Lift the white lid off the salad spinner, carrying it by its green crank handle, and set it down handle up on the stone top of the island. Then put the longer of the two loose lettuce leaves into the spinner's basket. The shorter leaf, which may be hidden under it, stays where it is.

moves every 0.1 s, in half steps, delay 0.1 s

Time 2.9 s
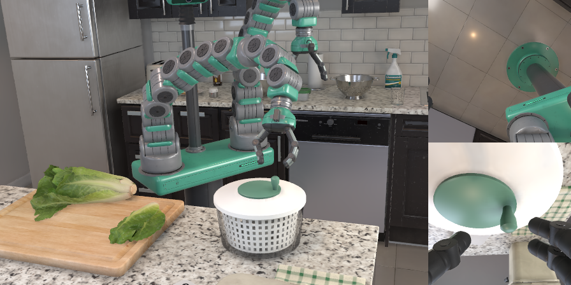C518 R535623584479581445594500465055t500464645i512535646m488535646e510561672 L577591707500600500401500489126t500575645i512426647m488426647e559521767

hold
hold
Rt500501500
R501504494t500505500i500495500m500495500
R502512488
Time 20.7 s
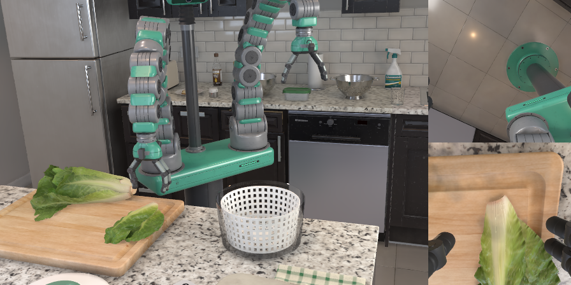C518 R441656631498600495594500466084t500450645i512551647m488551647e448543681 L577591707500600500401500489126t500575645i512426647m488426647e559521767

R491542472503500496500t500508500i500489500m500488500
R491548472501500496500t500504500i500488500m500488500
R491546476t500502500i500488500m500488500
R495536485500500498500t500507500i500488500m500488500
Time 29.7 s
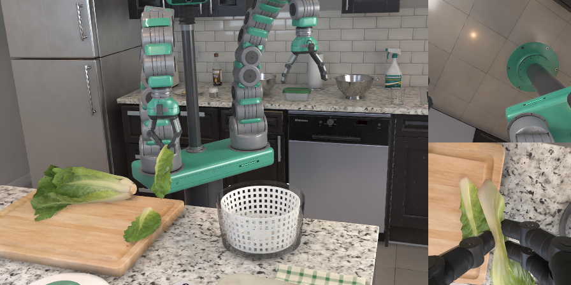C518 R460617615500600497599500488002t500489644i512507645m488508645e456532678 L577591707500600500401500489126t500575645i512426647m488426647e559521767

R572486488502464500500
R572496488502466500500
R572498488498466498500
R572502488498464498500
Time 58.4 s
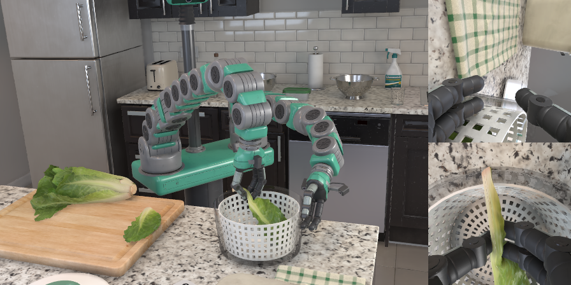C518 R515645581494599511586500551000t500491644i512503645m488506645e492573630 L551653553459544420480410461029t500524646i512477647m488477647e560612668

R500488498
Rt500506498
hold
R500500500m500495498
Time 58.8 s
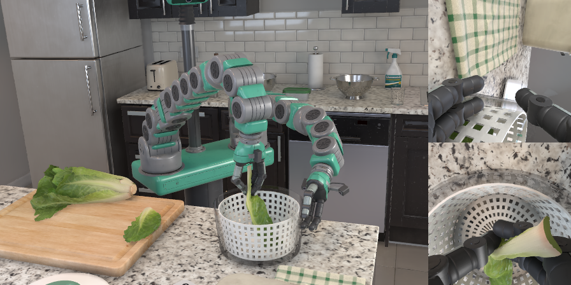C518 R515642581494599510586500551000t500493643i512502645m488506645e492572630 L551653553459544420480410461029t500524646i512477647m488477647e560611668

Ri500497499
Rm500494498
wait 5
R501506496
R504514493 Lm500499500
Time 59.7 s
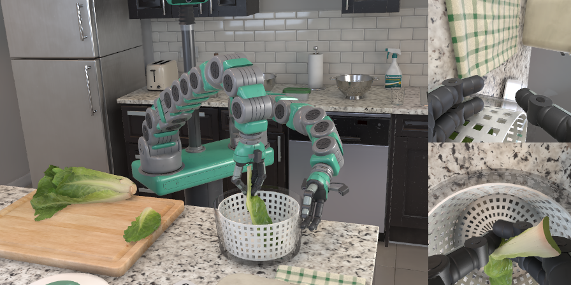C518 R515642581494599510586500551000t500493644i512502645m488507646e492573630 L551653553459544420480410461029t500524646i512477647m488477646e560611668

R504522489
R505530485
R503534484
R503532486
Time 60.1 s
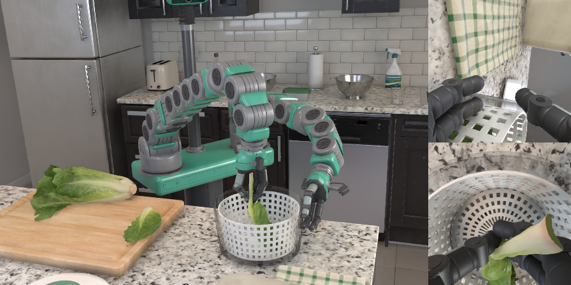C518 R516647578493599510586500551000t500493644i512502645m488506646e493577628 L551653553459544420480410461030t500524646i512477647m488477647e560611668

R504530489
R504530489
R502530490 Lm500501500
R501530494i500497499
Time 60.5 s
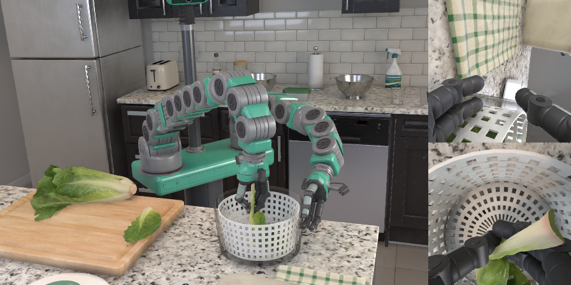C518 R517654576493599510586500551000t500493644i512501645m488506646e494582625 L551653553459544420480410461030t500524646i512477647m488477647e560611668

R501532496t500506497
R501530496
R501524496
R501518496
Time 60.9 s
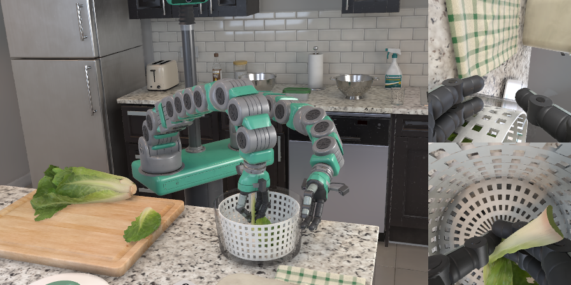C518 R517661575493599510586500551000t500493644i512501645m488506646e495585624 L551653553459544420480410461029t500524646i512477647m488477647e560611668

R500510498
hold
hold
hold
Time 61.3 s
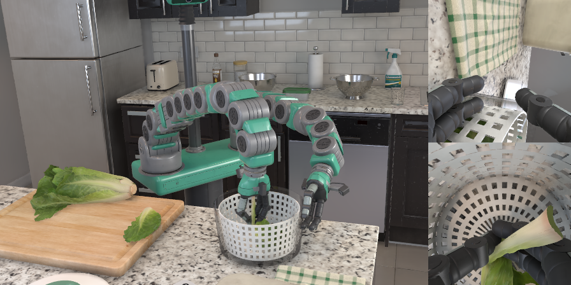C518 R517663574493599510586501551000t500493644i512501645m488506646e495586624 L551653553459544420480410461029t500524646i512477647m488477647e560612668

hold
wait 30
Rt500503499i500501500m500498499
R502502498t500485503i500519504m500515503
Rt500467503i500535504m500531503
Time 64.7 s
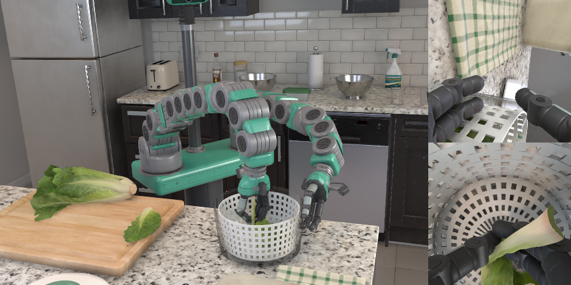C518 R517663574494599510586501551000t500493644i512502645m488507646e495586624 L551653553459544420480410461029t500524646i512477647m488477647e560612668

Rt500461502i500547501m500537502
Rt500461498m500532499
Rt500470495m500521497
Rt500479495m500512498
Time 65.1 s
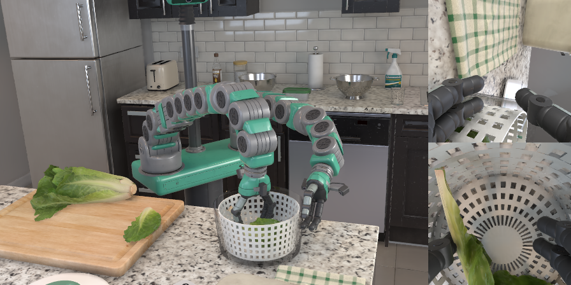C518 R518663574493599510586500551079t500449646i512547648m488544648e495586623 L551653553459544420480410461029t500524646i512477647m488477647e560612668

Rt500498499
Rt500507502m500502500
Rt500509503
hold
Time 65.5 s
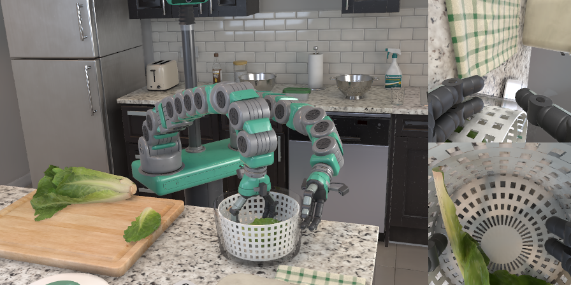C518 R518663574493599510586500551092t500443645i512552647m488552647e495586623 L551653553459544420480410461029t500524646i512477647m488477647e560611668

R502498498
R505498497t500501500
R505498495
R505500495
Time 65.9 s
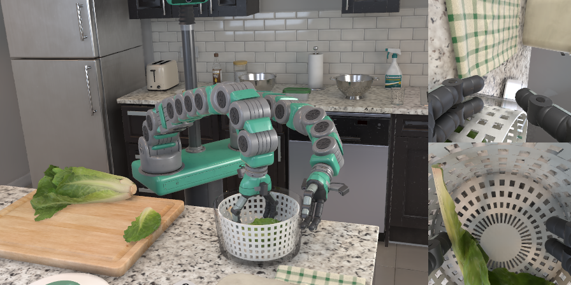C518 R518662574494599510586500551089t500446646i512552647m488552647e495587623 L551653553459544420480410461029t500524646i512477647m488477647e560611668

R505502497
hold
hold
R500498500
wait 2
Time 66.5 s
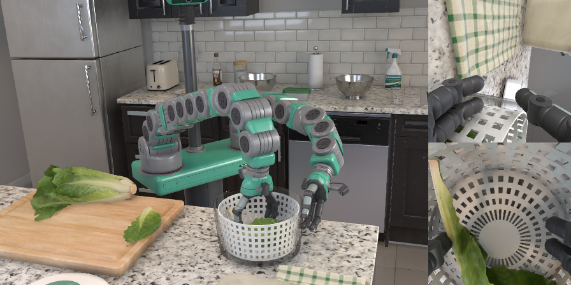C518 R519662573494599510586500551088t500447646i512552647m488552647e496589622 L551653553459544420480410461029t500524646i512477647m488477647e560611668

R500492500498500498500 L507498505
R500484500496500497500 L516494511
R500470502493500496500 L528490522
R500456502489500494500 L540484535e525480527
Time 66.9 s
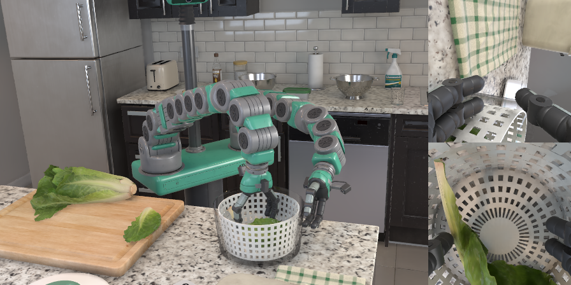C518 R519660573495600508586500551088t500447646i512552647m488552647e495586623 L553652554459544420480410461029t500524646i512477647m488477647e561610669

R500442500487500491500 L544474547
R500436502485500491500 L544466558
R497438504485500491500 L538462567e535448560
R495436507487500493500 L533458572
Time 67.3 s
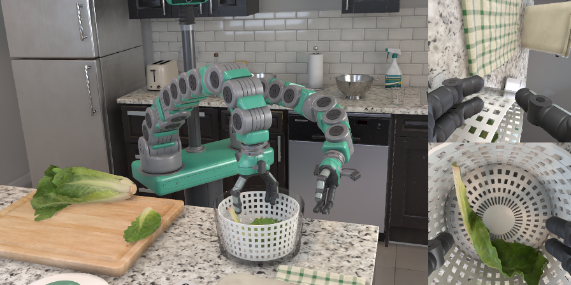C518 R519647573501600498586500551088t500447646i512552647m488552647e492574630 L563646566460543420480410461029t500524646i512477647m488477647e568602678

R484444517491500494500 L528462573
R474446529491500494500 L526462573
R461452543 L524460574
R451454553 L523460578
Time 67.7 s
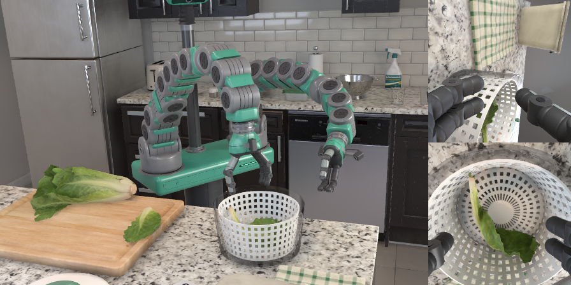C518 R515635578506599491586500551088t500447646i512552647m488552647e485560640 L569637582460543419480410461029t500524646i512477647m488477647e577590694

R445462562 L520462584
R442458564 L519462587
R445460558 L515462589
R455470550 L515464587
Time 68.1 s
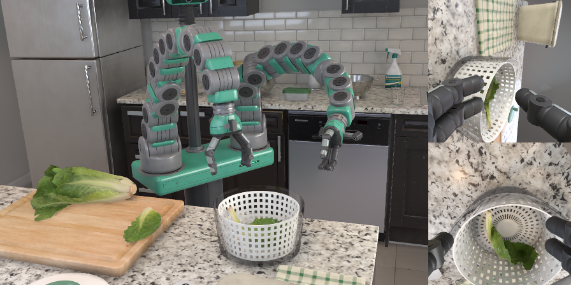C518 R503626591506599490586500551088t500447646i512552647m488552647e475546654 L573629601460543419480410461029t500524646i512477647m488477647e589579713

R466474538 L514470582
R476486526 L511472569
R487492514 L510480551
R495496505 L507488534
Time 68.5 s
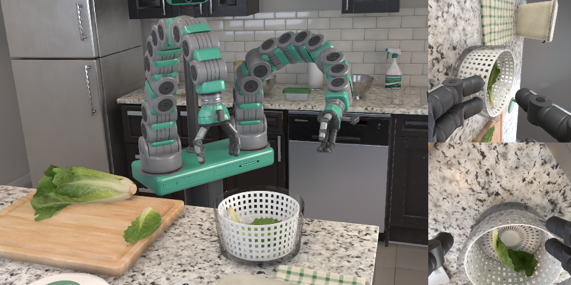C518 R496621599506599490586500551088t500447646i512552647m488552647e469539663 L575622617460544419480410461029t500524646i512477647m488477647e596571731

L507494518
hold
L500500500
hold
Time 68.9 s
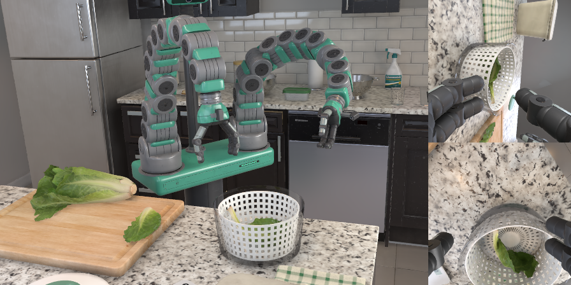C518 R496621599506599491586500551088t500447646i512552647m488552647e468539663 L576621621460544420480410461029t500524646i512477647m488477647e598569736

hold
hold
hold
hold
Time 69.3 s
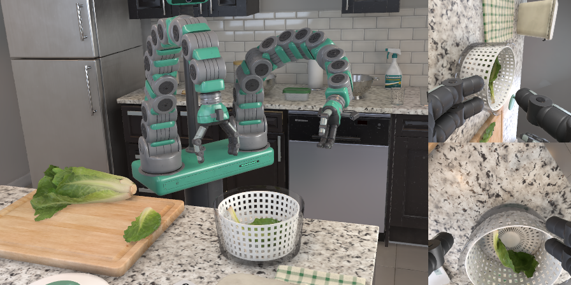C518 R496621599506599491586500551088t500447646i512552647m488552647e468539663 L576621621459544420480410461029t500524646i512477647m488477647e597569736

hold
hold
hold
hold
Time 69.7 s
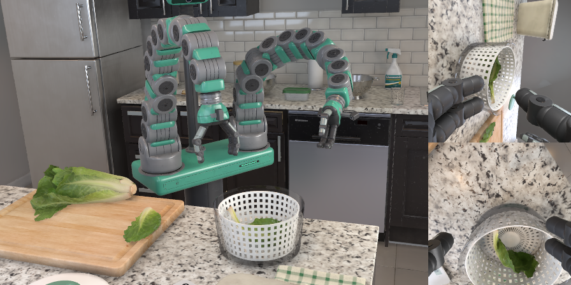C518 R496621599506599491586500551088t500447646i512552647m488552647e468539663 L576621621459544420480410461029t500524646i512477647m488477647e597569736

done
